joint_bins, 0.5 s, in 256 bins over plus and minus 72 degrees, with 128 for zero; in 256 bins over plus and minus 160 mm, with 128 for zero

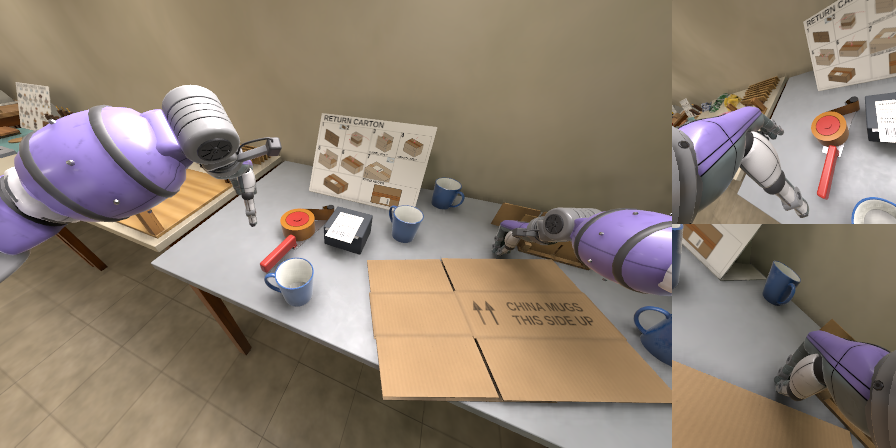R joints 103 44 -98 46 93 -32 4, 679 -403 800, 0 0 -100, 100 -3 0, 0, tips 15 42 124, 22 51 126, 4 49 125, -12 51 122. L joints 102 54 -63 114 49 -98 74, 548 245 1003, 0 0 -100, -91 -42 0, 96, tips 15 12 123, 21 -104 125, 4 -106 125, -12 -106 122. Torso joints 403. Base. Head 7 41. Camera 179 11 1291, 75 10 -66, 13 -99 0

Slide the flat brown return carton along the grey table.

127 128 128 128 128 129 128 0 127 127 128 128 128 128 128 128 128 128 128 128 128 128 128 128 128 128 128 255 128 128 128 128 128 128 128 128 128 128 128 128 128 128 128 128 128 128
